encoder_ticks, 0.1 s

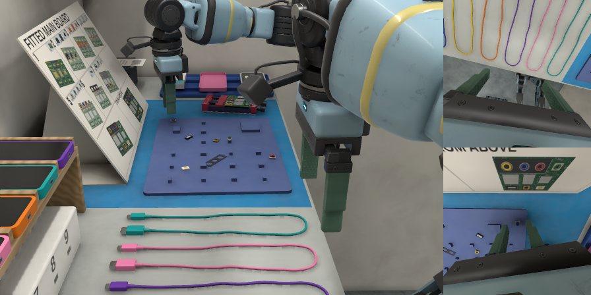R joints 117 44 -75 72 83 -101 13, 617 -355 48, -1 0 -100, 24 -97 0, 36. L joints 137 54 -83 124 109 -101 72, 405 226 142, 0 0 -100, 0 -100 0, 110. Torso joints 338. Base. Camera 537 722 426, -3 -91 -41, -100 4 0
3376,2550,1199,2865,2990,902,2194,36,3606,2661,1109,3458,3285,899,2873,110,338,0,0,2048

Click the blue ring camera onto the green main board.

3364,2558,1200,2877,2987,911,2226,18,3606,2660,1109,3458,3285,899,2873,110,338,0,0,2048
